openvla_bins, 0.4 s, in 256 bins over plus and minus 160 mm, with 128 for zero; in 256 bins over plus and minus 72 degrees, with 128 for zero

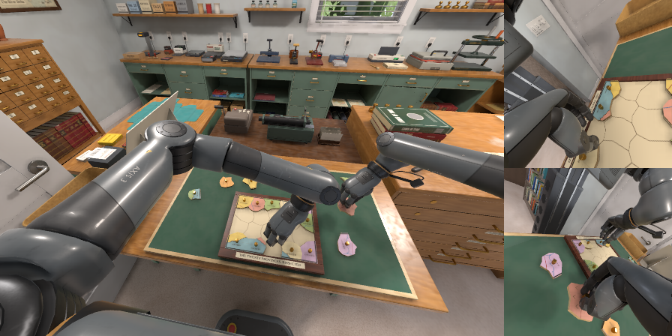R 351 126 613, 0 69 72, -94 25 -24, 2, tips 17 36 123, 24 56 125, 6 52 124, -14 42 56. L 81 207 541, 0 70 71, 74 -48 47, 27, tips 17 -25 124, 26 -69 125, 6 -69 125, -13 -40 66. Base. Camera 1440, 0 -71 -71

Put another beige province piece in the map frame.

76 135 121 128 80 79 0 128 128 128 128 128 128 128 128 128 128 128 128 48 92 163 128 79 79 73 128 128 128 128 128 128 128 128 128 128 128 129 128 128 128
